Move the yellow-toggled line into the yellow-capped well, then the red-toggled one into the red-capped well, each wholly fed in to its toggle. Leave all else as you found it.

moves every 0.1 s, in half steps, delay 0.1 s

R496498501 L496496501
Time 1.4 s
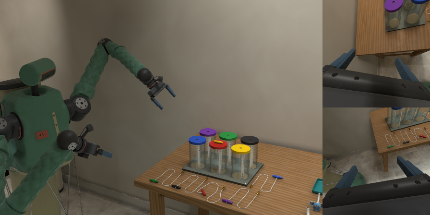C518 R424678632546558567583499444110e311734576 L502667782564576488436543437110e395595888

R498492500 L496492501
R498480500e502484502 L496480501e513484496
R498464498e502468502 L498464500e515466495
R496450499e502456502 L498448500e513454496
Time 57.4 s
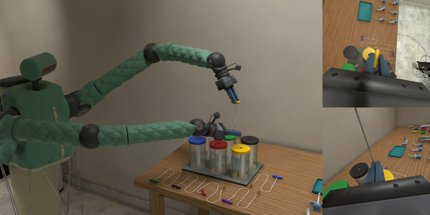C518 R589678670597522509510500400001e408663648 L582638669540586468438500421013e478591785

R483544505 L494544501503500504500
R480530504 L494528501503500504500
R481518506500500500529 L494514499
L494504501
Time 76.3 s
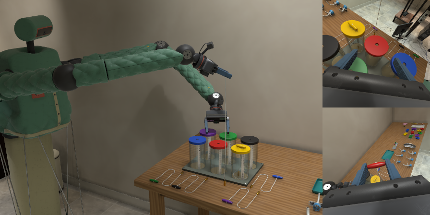C518 R570591647589545511512500401049e394582625 L565687702495559419400500506100e488593828

R488376514501502492500
R488376521501502494500
R487382527
R484404533500500498500
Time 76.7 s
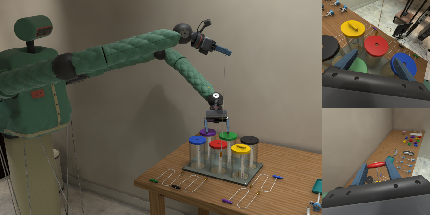C518 R568565651591541510511500401049e394571632 L565686703495559419400500506100e488593828

R483438542
R482462546
R481474552
R480484557
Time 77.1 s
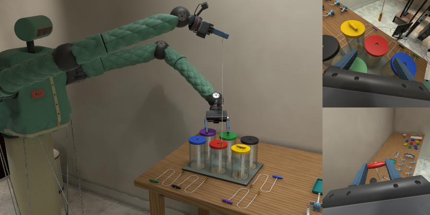C518 R566554660591541510511500401049e393564635 L565686703495559419400500506100e488593828

R480490557
R480494559 L496494501
R480496557
R480496559 L491494496496500499500
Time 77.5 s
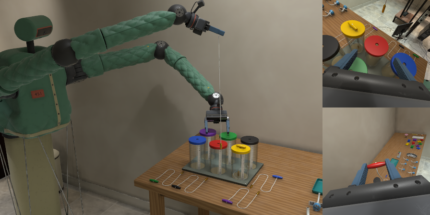C518 R564553671591540510511500401049e392560636 L565686703495559419400500506100e488593828

R480496557 L482496491492500499500e509516482
R483496550 L468496483484500501500e510510478
R484496544 L462494470478500502500e513508469
R484504537 L466496447480500502500e519500446
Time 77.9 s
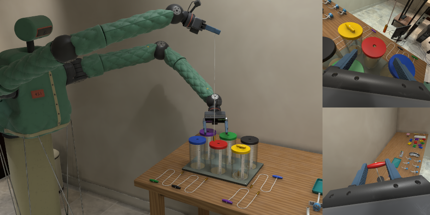C518 R561553683591540510511500401049e391557638 L561686700495551414400500506100e488593828

R487514529 L473494430486500501470e526492420
R489518520 L483494430e527488412
R490518514e520518523 L491496449498500498460e521494425
R492508512 L495496474500500498460
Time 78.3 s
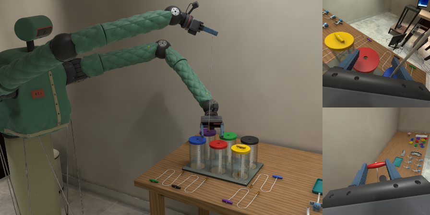C518 R560556688591540510511500401049e391556638 L556686686494544410400500506068e491589816

L495494495500500500460
L497494505500500500461
L496494503
hold
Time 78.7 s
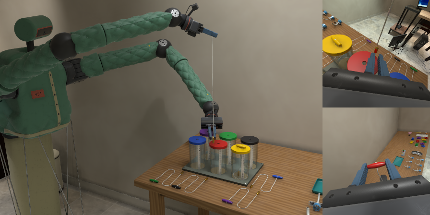C518 R559557690591540510511500401049e391556638 L556686685494544410400500507000e492588815

hold
hold
hold
hold
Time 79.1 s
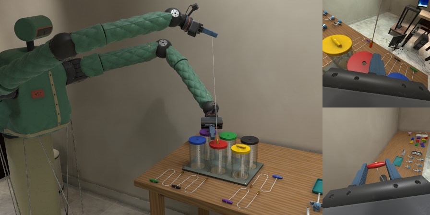C518 R559557689591540510511500401049e391556638 L556686684494544410400500507000e492588815

R494496503 L496496503
hold
hold
R492496499
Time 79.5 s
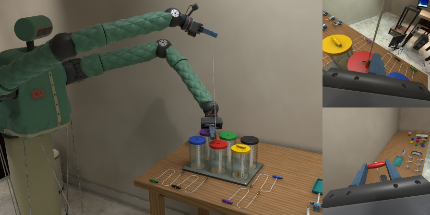C518 R559557689591540510511500401049e391556638 L556686684494544410400500506000e492589815

hold
hold
hold
hold
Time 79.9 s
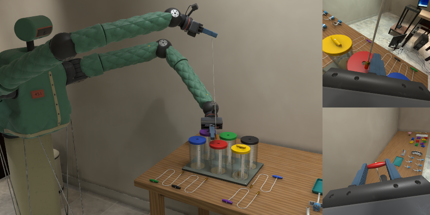C518 R559557689591540510511500401049e391556638 L556686684494544410400500507000e492589815

hold
hold
hold
hold
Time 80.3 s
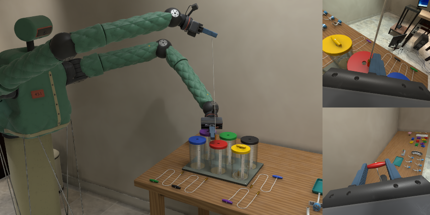C518 R559557689591540510511500401049e391556638 L556686684494544410400500506000e492589815

hold
hold
hold
hold
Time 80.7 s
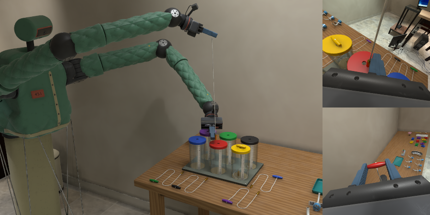C518 R559557689591540510511500401049e391556638 L556686684494544410400500507000e492589815

hold
hold
hold
hold
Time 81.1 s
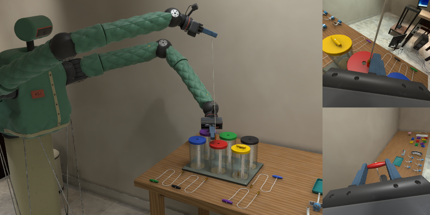C518 R559557689591540510511500401049e391556638 L556686684494544410400500507000e492589815

hold
hold
hold
hold
